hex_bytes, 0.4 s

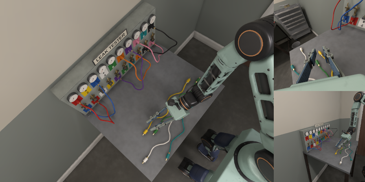R -3 848 150, -77 52 -37, -44 0 90, 28. Base. Camera 938, -9 93 36, 100 10 0

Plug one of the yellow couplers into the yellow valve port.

7437D58768417B57DDCB2800800800
